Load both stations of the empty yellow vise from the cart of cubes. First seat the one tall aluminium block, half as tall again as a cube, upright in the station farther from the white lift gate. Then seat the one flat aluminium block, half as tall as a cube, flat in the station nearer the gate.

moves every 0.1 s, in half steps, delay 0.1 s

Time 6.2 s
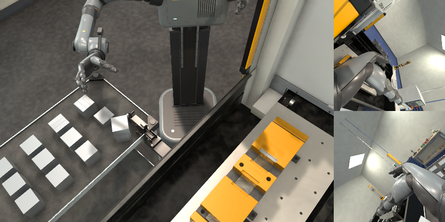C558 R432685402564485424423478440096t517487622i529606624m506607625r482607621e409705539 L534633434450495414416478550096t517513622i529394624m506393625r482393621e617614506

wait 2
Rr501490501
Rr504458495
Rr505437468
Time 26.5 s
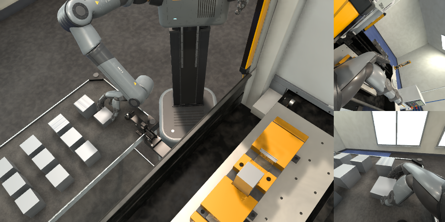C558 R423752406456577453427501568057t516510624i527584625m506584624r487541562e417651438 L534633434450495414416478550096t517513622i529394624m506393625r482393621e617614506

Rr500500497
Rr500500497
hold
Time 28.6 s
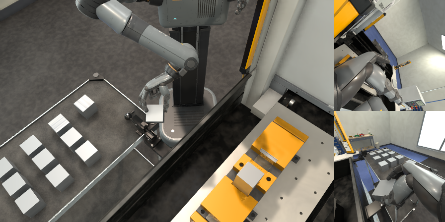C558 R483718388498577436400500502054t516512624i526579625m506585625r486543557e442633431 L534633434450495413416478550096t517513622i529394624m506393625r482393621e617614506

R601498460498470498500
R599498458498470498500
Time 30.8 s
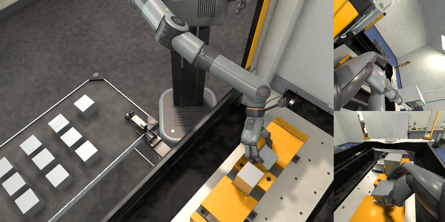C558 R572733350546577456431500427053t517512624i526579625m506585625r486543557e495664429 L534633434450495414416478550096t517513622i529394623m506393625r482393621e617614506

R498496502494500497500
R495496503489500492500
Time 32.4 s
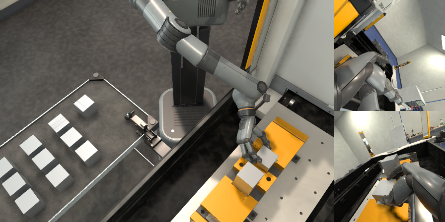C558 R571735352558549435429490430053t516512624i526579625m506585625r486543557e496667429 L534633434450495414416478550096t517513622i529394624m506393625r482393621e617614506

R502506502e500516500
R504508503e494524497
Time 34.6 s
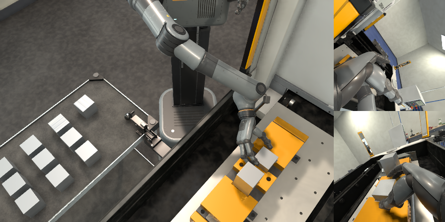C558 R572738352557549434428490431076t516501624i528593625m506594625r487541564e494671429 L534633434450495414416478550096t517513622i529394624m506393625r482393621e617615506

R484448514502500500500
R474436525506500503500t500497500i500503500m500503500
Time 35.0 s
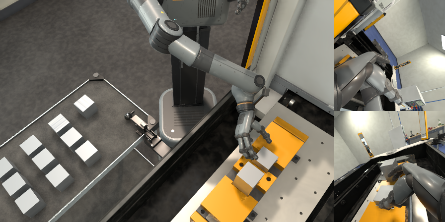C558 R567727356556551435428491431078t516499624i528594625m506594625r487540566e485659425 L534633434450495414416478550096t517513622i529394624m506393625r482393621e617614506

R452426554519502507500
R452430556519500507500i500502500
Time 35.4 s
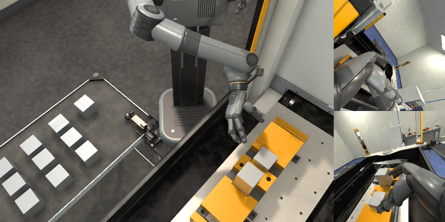C558 R557712368554561442428497431095t517491623i529601625m506603625r487540566e472644425 L534633434450495414416478550096t517513622i529394623m506393625r482393621e617615506

R473462533512500504500
R483476520508500503500
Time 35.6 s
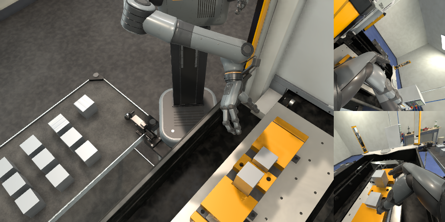C558 R553706372552565445428499431096t517490623i529602625m506603625r487540566e467640425 L534633434450495414416478550096t517513622i529394624m506393625r482393621e617615506

R491488509
hold
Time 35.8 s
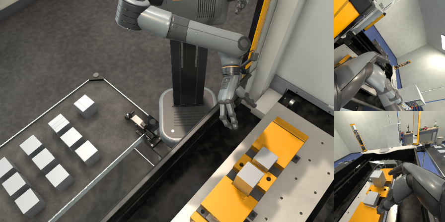C558 R552704374552567446428500431096t517490623i529602625m506603625r487540566e466639426 L534633434450495414416478550096t517513622i529394624m506393625r482393621e617614506

hold
hold
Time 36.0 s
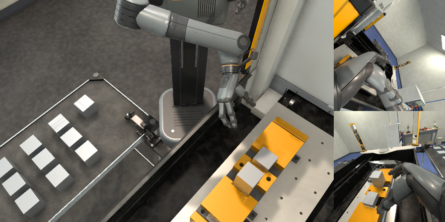C558 R551704374552567446428500431095t517490623i529602625m506603625r487540566e466639426 L534633434450495414416478550096t517513622i529394623m506393625r482393621e617614506

hold
hold
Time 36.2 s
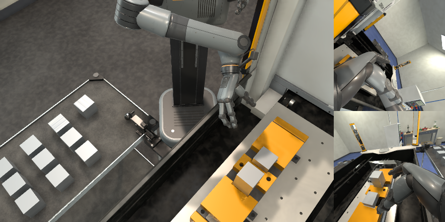C558 R552704374552567446428500431095t517490623i529602625m506603625r487540566e466639426 L534633434450495414416478550096t517513622i529394624m506393625r482393621e617614506

hold
hold
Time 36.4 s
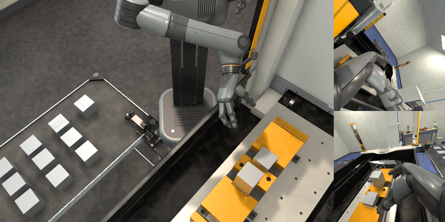C558 R551704374552567446428500431095t517490623i529602625m506603625r487540566e466639426 L534633434450495414416478550096t517513622i529394623m506393625r482393621e617614506

hold
hold
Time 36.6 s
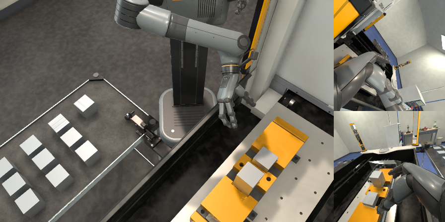C558 R552704374552567446428500431095t517490623i529602625m506603625r487540566e466639426 L534633434450495414416478550096t517513622i529394624m506393625r482393621e617614506

done
